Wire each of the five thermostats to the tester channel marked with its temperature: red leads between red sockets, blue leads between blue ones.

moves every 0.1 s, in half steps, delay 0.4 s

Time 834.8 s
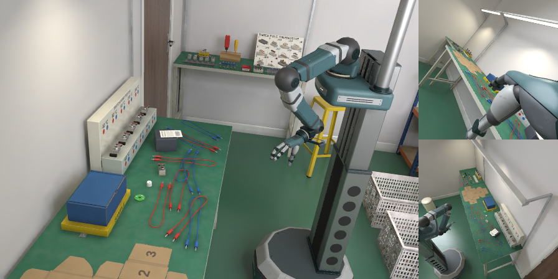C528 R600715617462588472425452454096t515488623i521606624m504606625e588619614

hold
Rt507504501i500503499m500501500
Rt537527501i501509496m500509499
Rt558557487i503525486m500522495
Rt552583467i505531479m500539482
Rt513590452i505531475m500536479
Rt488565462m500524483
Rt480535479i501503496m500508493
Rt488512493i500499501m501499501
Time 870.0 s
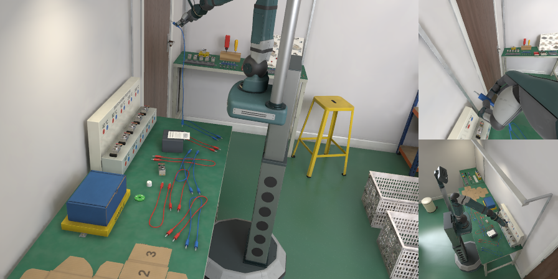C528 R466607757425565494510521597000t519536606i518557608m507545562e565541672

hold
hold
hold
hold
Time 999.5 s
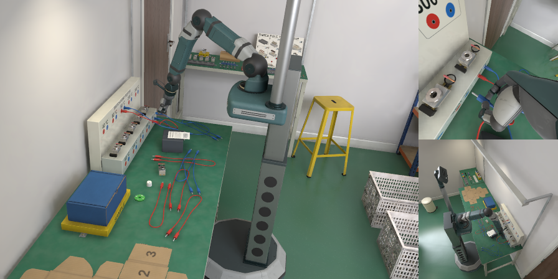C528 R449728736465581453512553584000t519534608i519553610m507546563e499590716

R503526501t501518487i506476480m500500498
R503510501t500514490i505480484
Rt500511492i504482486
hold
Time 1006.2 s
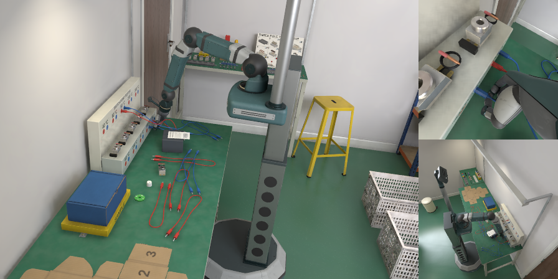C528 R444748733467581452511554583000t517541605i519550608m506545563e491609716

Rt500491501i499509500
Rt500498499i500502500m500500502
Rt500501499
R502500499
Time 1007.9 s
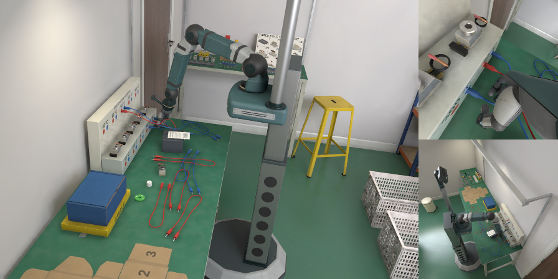C528 R449745734465581453513554583013t517527607i518567607m506543574e493606717

R521470496
hold
hold
hold
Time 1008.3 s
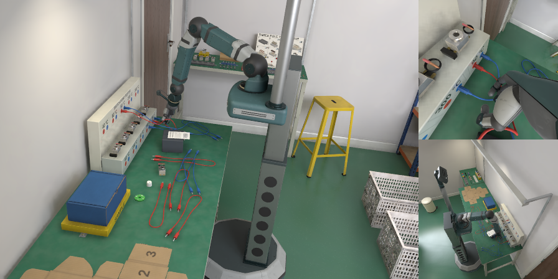C528 R456737734464581454515554583013t517527607i518567607m506543574e497597718

R508474502501500502500
R517444504504498502500t500503499i500497499m500500499
R525418503510490508500t500500499i500500501m500500501
R535410504516484511500t500505498i500496499m500500499
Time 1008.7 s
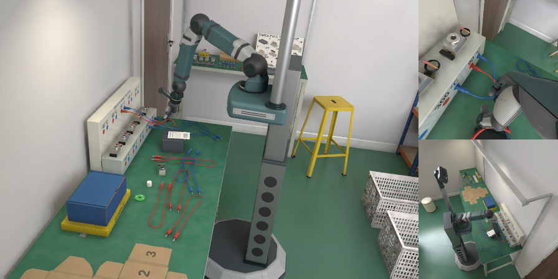C528 R458735734464581454515554583013t517527607i518567607m506543574e498593718

R567426510523482514500t500499500i500500501m500500501
R597458515531484516500t500500501
R611506516536484516500
R608548515541484512500
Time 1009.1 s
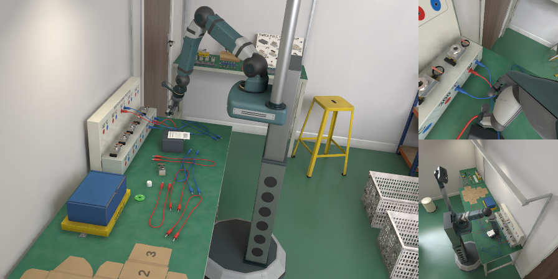C528 R461725734463582456512551585011t517528606i518565607m506543573e503584716

R601578515540486508500
R593590513538490505500
R577590511534494502500
R559584508527496502500
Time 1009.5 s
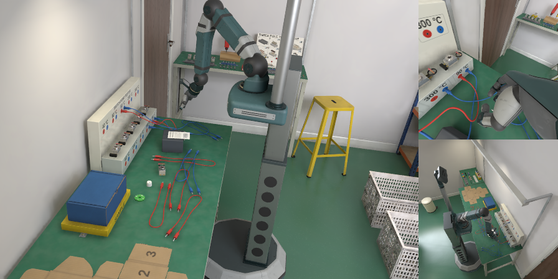C528 R481717738458586471494530595011t517529606i518565608m506543574e512576719

R534572505516498499500
R515562502
R504538502
R501514502
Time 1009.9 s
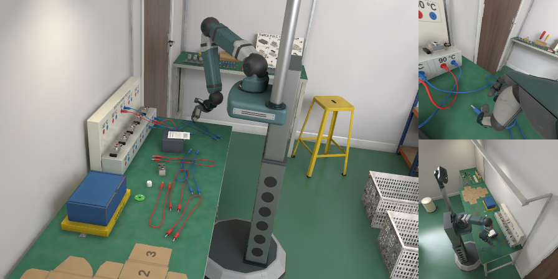C528 R497735741457590490487505599011t517529607i518565608m506543574e511600736

hold
hold
R488514500500498500500
R475530501500494500500
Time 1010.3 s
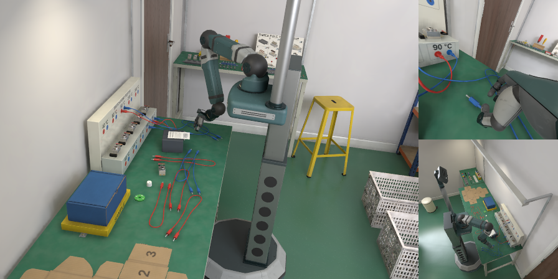C528 R500745741457590494486500599011t517529607i518565608m506543574e511616741

R469538500500494500500
R474538500500494500500
R484534501
R491528501
R497516499
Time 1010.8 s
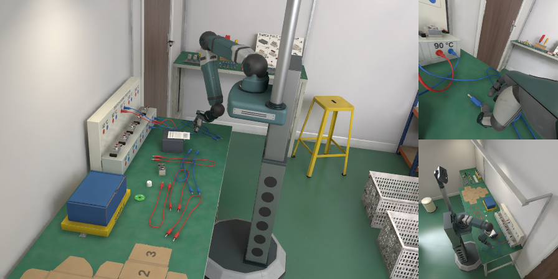C528 R498748742457590493484500599011t517529607i518565608m506543574e510619740

hold
R500504500
hold
Rt500504500i500495500
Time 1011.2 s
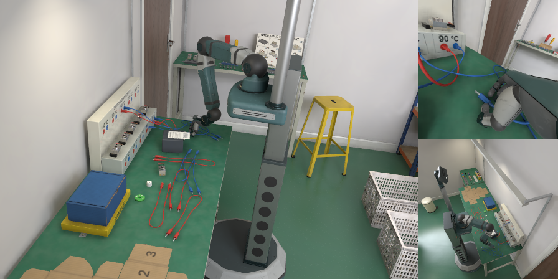C528 R494755742457590492482500598011t517529607i518565608m506543574e508625738

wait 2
Rt500503500i501495500
hold
Ri500496500
Rt499498500i499500500
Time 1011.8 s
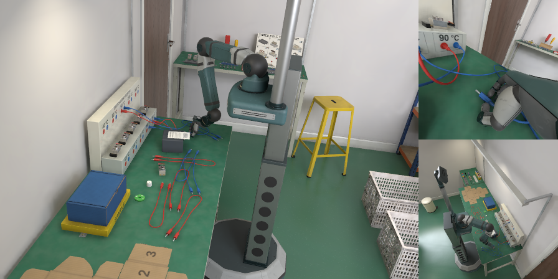C528 R494756742457590492482500598007t518531606i518562607m507543574e508625738

Rt500504498i501496498m500500498
Rt501510495i502491495m500500497
Rt501514493i503487493m500500497
R500500500t501512494m500500497
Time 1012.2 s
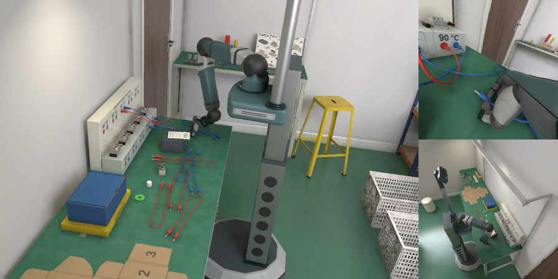C528 R494756742457590492482500598003t518533606i519559607m507543574e508626738

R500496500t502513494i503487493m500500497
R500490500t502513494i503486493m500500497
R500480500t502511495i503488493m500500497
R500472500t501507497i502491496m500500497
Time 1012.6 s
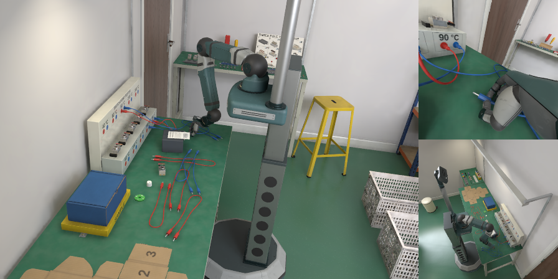C528 R494756742457590492482500598000t518535605i519557606m507543572e508626738

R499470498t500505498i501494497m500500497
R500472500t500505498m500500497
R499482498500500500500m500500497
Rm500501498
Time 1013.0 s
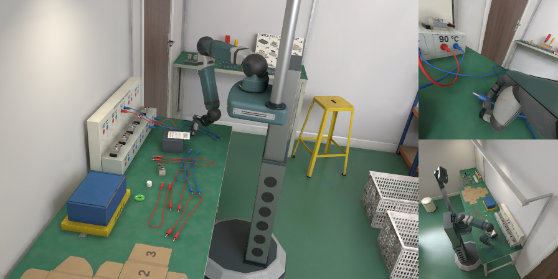C528 R494754742457590492482500598000t518535605i518557608m507543568e508624738

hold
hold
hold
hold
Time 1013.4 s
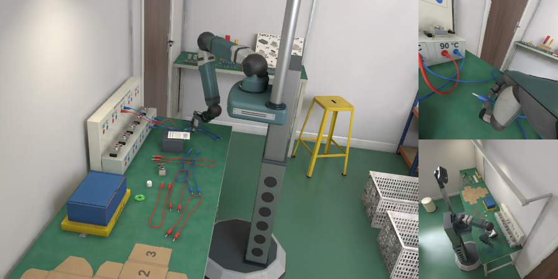C528 R494748742457590492482500598000t518535606i519557608m507543565e508618738

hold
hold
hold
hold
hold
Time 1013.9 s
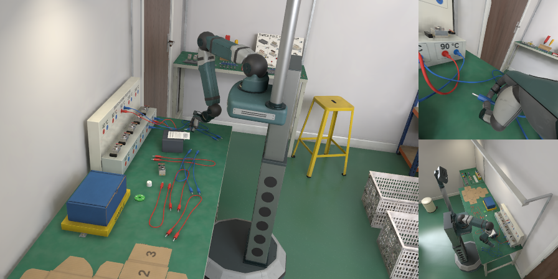C528 R494748742457590492482500598001t518535606i519557608m507544563e508618738

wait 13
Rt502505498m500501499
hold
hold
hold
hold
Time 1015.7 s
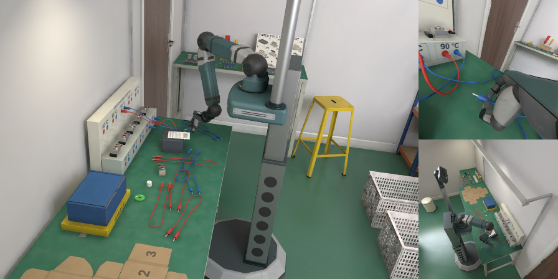C528 R494748742457590492482500598001t517535606i519557608m507544563e508618738

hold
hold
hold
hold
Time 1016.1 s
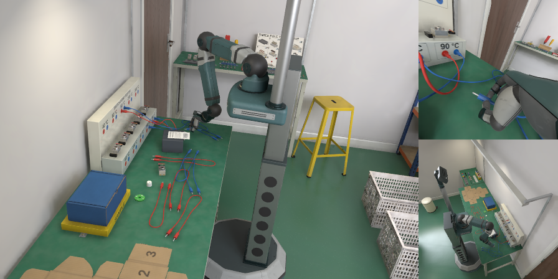C528 R494748742457590492482500598001t519535606i519557608m507545563e508618738

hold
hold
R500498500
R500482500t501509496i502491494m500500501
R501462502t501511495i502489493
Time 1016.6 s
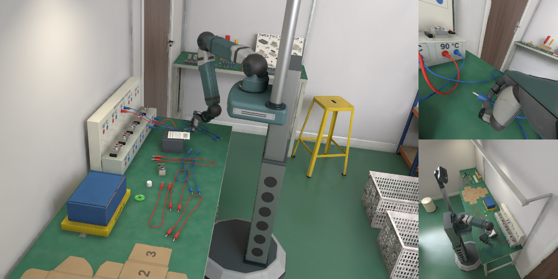C528 R494748742457590492482500598001t519535606i519557608m507545563e508618738

R495444508496504500500t501513494i502487493
R491432512490508499500
R484416519486512500500i502488493m500500499
R478402525481514500500t502514493i500486491
R463392532476518499500t503514493
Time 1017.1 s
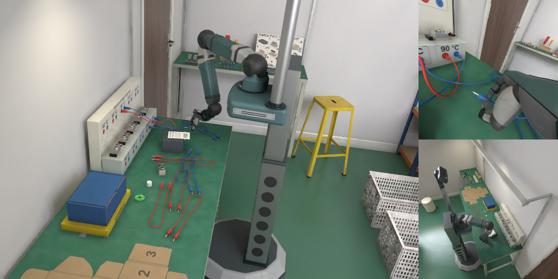C528 R494745742457590492482500598001t519535606i519556607m507545563e508614738

R444392539470518497500
R419412543469518496500
R395436546469516496500t503517491i503485490
R379458547470514493500t504519489i504482488
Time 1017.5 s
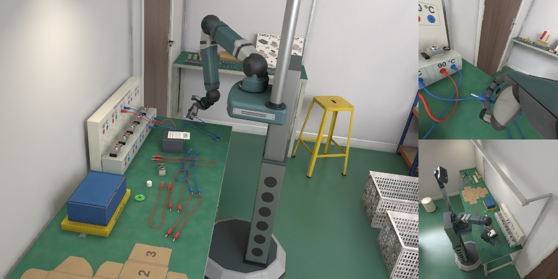C528 R491728745456589487489510599000t517535606i521556608m507545563e513593734

R372470544471514492500t504522486i505480485
R374476543473514491500t504524484i505478483
R377478541478514490500t504526482i506477481
R388486536483512492500
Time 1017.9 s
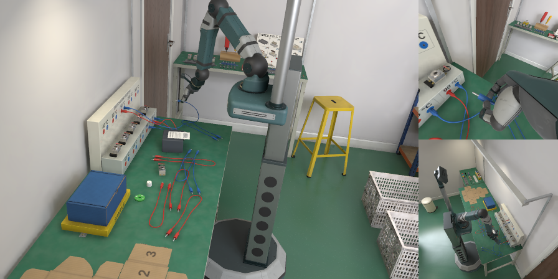C528 R476710753455585474502530595000t518535606i519556607m507545562e518573722

R402496528487508494500
R421510521492504495500
R437518513497498499500
R451522509
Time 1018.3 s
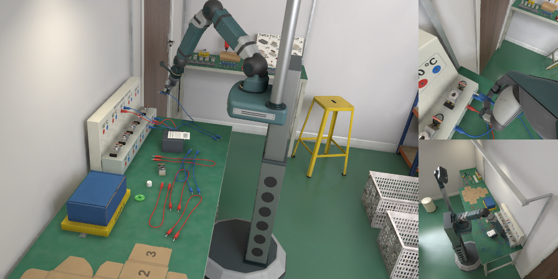C528 R450704762457582463514547587000t518536606i519556607m507545562e511578720

R461520505501498502500
R478512502500498500500t504523485i505478483
Rt504520488i505481486
Rt503516491i503484489m500501498
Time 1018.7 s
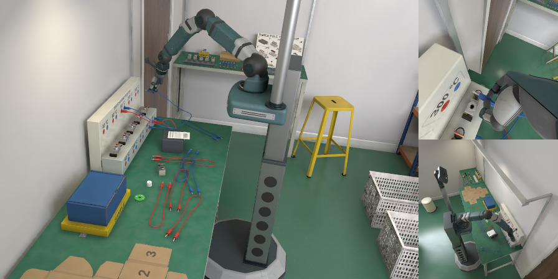C528 R433706766459581459518552584000t518536605i519556607m507545562e503589722

Rt503512494i503487492
Ri502488493m500500499
Rt502512494m500499501
hold
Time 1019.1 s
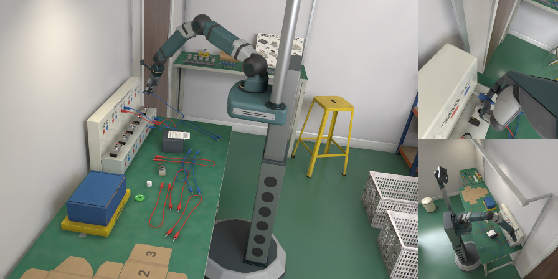C528 R428708767460581458517552584000t518536606i519556607m507545562e501595722

Ri500487491
hold
hold
R494500501501498502500
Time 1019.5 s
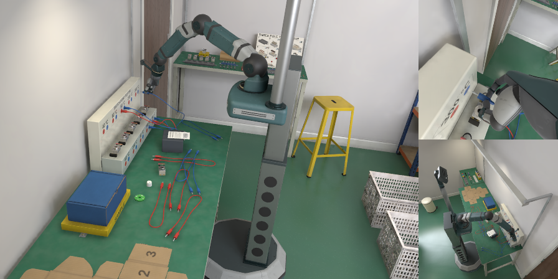C528 R428708767460581458517552584000t519535606i521556608m507546561e501595722

R487500501503494501500
R482502502503492501500
R482502502
R483500503
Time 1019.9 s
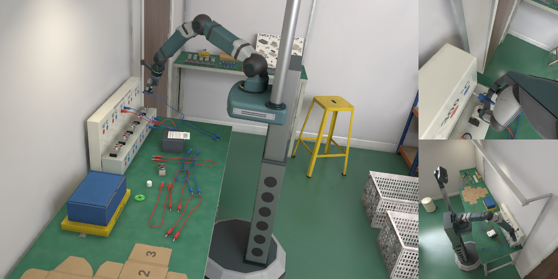C528 R428708767460581458517552584000t518535606i520556608m507545562e501595722

R483498503
R488500503
hold
Rt504513494i502488492m500500501
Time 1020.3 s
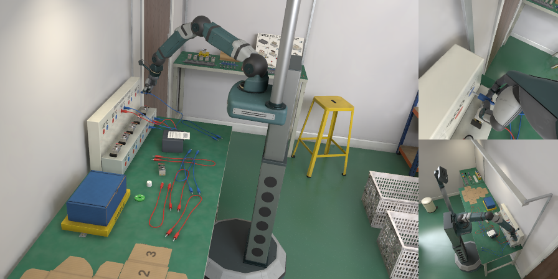C528 R425709767461582458513551585000t518535606i519556608m507545562e500597722

hold
hold
Rt503515492i503487491
Rt503517491i503485490
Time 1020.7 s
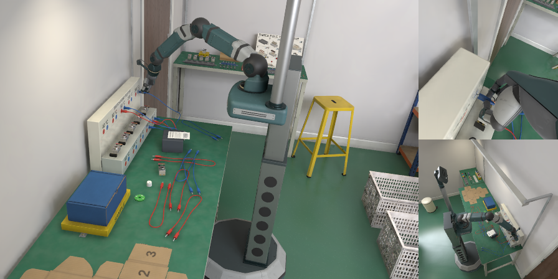C528 R422709768461582458513551585000t518535606i519556608m507545562e499599722

Rt503520489i504483488
Rt504522487i505481486
Rt504519489i504483488m500500499
Rt503513494i503488493
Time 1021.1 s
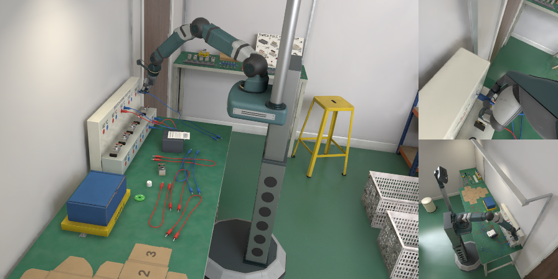C528 R422708768461582458513551585000t519535606i519556607m507545563e499599722

Rt501504498i501496498m500500499
Rt500499500i500501500m500500501
Rt500496501i500503500m500500501
R500500500t500495501i499506499
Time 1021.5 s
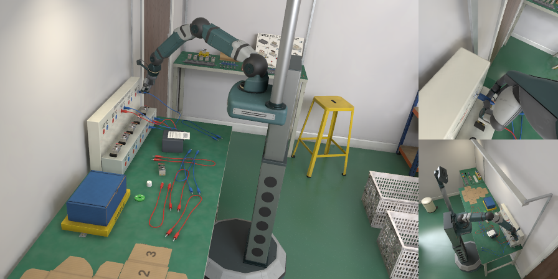C528 R422708768461582458513551585000t518536606i519556607m507545562e499599722

Rt500494501i499506499m500499505
Rt500497500m500498507
Rt500500499m500499508
R503500498500498500500t500502499m500500506
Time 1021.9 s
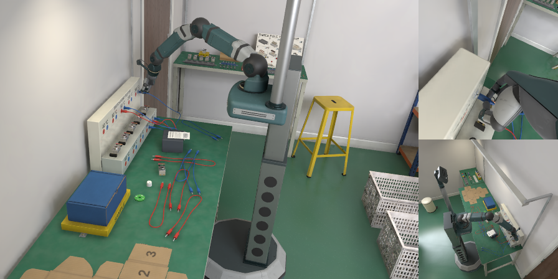C528 R422708768461582458513551585004t518533607i518558608m507545563e499599722

R514502496i500500501m500500505
R522502494503498501500
R517502497
hold
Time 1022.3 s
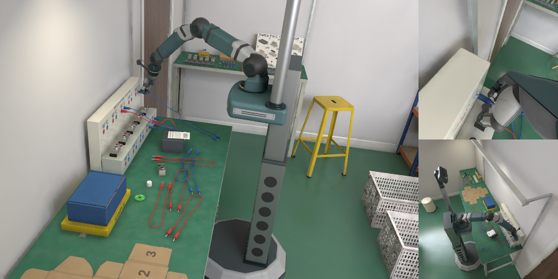C528 R422708768461582458513551585010t518529607i518564607m507543570e499599722

R500500500
R500500500500500500500
Rt500504500i501495499
R500498500
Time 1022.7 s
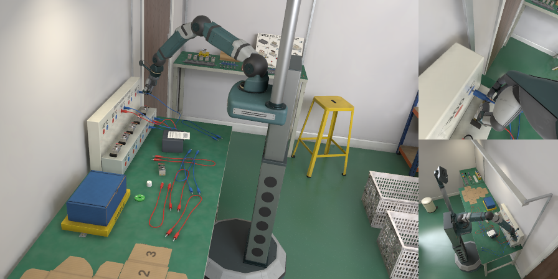C528 R426709767461582458512550586008t518530606i518564608m507543574e500596722

R499498498i501495500
Rt499502500i500495500
Rt500502500
Rt500502500i500495500
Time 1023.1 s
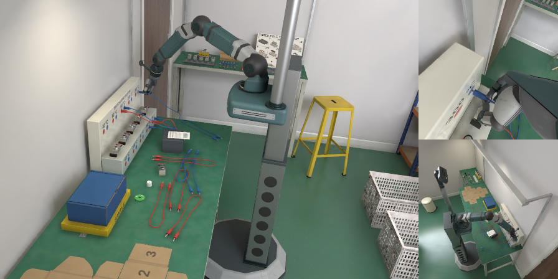C528 R426709767461582458512550586006t518532606i518562608m507543574e500596722

Rt500503500i501495500
Rt500503500i500498500
Rt500500499i500498499
R493500500t501508496i502492495m500500498
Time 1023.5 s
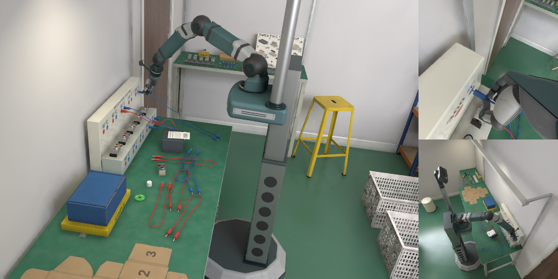C528 R425709767461582458512550586000t518535606i518557608m507543574e500596722

R482498502500498500500t502514491i503485490m500500497
R475498501t502517489i503483488
R468496501501496502500m500500497
R472498501t503515491i503484489m500500497
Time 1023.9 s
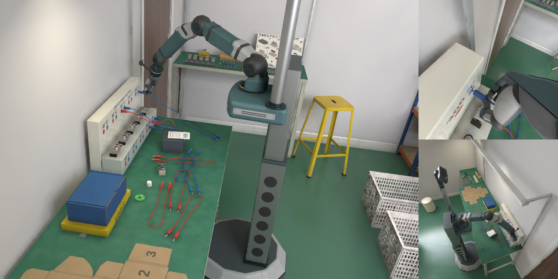C528 R425709767461582458512550586000t518536606i519555608m507543574e500596722

Rt503514493m500500497
Rm500500497
R478496502
R481496500m500500497
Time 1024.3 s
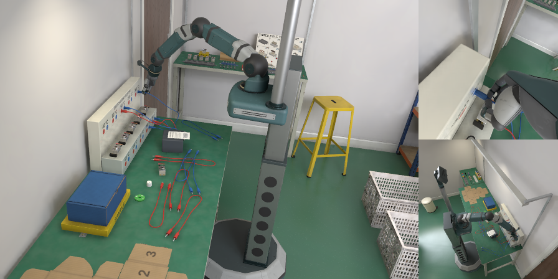C528 R423709767462582457511550586000t517539603i519554607m507543570e499598722

R487496501
R492496503500498500500m500500497
R498498501500500500500
R500498500
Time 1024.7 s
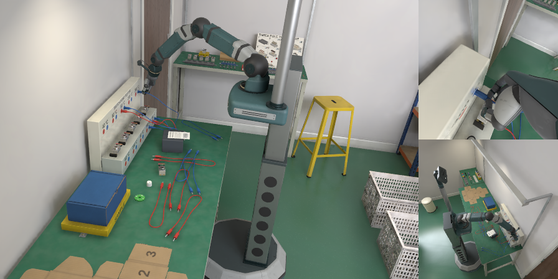C528 R423709767461582457511550586000t516539604i519554607m507543567e499599722

Rm500501499
hold
R498496504
Ri504483488m500501499
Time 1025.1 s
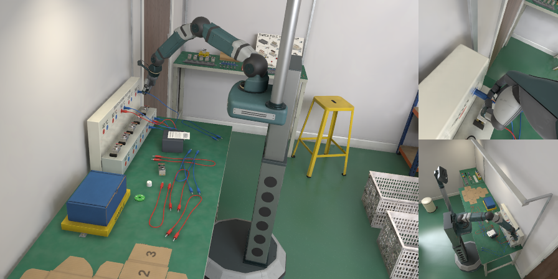C528 R423709767461582458512550586000t517540604i519554608m507543564e499598722

Rt502509496i503487491m500500501
R498498504t501499501i501499496m500499506
Rt500489503i499510499m499501508
Rt499488503i498513500m499499509
R497498499t499487503i498513500m500500503
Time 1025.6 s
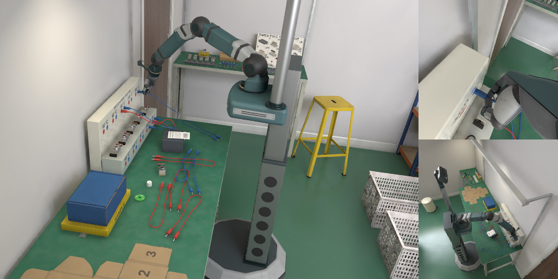C528 R424709767461582458512550586000t518541603i519553608m507544563e499597722

Rt500493501i499507500m500500502
Rt500498500i500501500m500500502
hold
R503500501
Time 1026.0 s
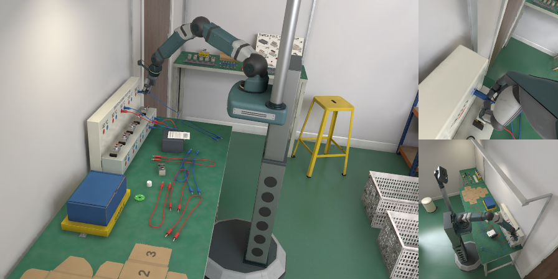C528 R423709767461582458511550586005t518533606i518561607m506544570e499597722

R506500499
R506500499
hold
R501500502500500500500
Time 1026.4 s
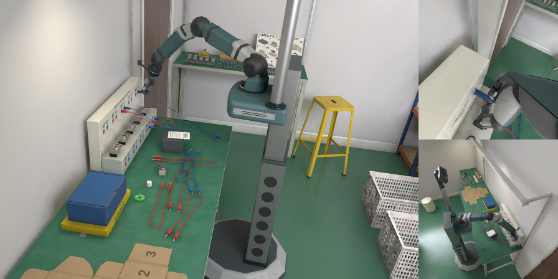C528 R423709767461582458511550586014t517527606i517567608m506544573e499597722

hold
Rt500498500i500503500
R507490503500502500500t499492501i499508500
R515476509t499492501
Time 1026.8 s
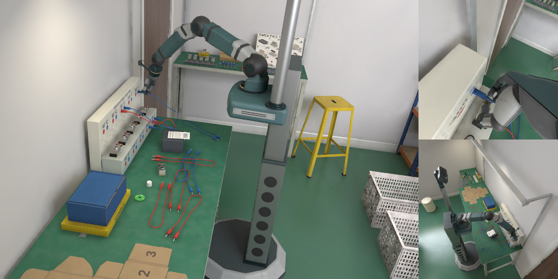C528 R424709767461582458511550586013t517527606i517567608m506544574e500597722

R523458511500504500500t499494500
R528446506500504500500
R533434489503498501500
R538428470504492500500
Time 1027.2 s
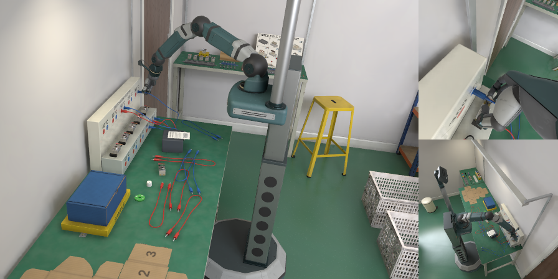C528 R425708767461582458512550586017t517525606i517569608m506544574e500596722

R539450434507480500500
R535486396510466501500
R531516368513456502500
R529524360514450500500
